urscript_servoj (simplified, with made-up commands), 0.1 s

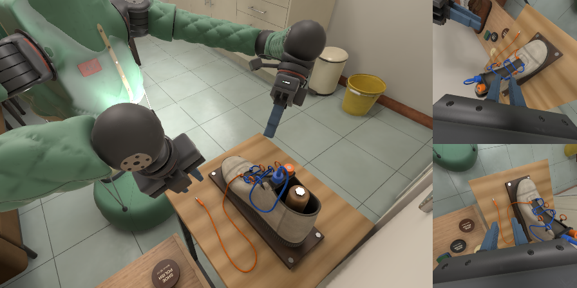R joints 112 57 -105 116 -68 69 -100, 695 -202 175, 4 38 -93, 42 84 36, 28. L joints 72 34 -56 104 -84 77 -106, 776 -6 196, 4 -68 -73, -15 72 -68, 18. Torso joints 496. Camera 905 -391 582, -40 55 -73, 83 56 -4
right: servoj([1.9583, 1.0003, -1.8276, 2.0242, -1.1801, 1.1957, -1.7466])
right: rq_move(189)
left: servoj([1.2535, 0.5940, -0.9688, 1.8086, -1.4621, 1.3353, -1.8533])
left: rq_move(212)
set_torso([0.496])

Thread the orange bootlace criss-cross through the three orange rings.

right: servoj([1.9800, 0.9265, -1.8830, 2.0277, -1.2467, 1.2667, -1.7578])
left: servoj([1.1874, 0.6113, -0.9275, 1.7890, -1.3575, 1.3079, -1.8285])
